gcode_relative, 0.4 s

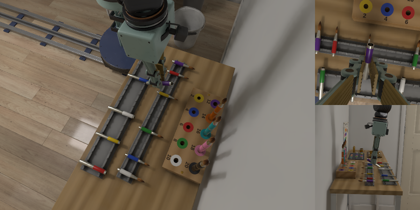R 595 481 911, 1 11 -99, 100 -2 0, 12. Camera 882 595 1427, -36 -15 -92, -37 93 -1

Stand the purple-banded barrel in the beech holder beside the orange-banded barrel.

G91 G1 X-5.7 Y41.1 Z10.4 A9.5 B-0.6 C-0.1 S0.0
